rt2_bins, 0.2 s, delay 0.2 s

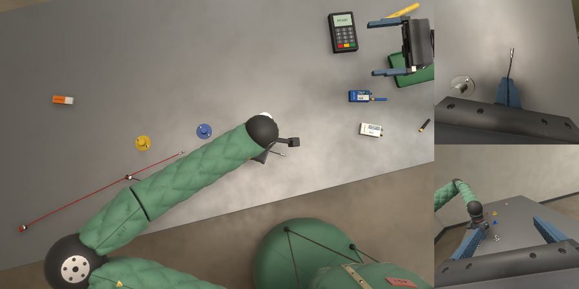R 741 -3 1105, 4 99 -13, 100 -3 4, 110. L 549 259 864, -8 -16 -98, -90 43 0, 1. Camera 425 409 1951, 13 -1 -99, -9 -100 0

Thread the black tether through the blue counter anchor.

0 128 128 128 128 128 128 0 129 143 134 128 128 142 255
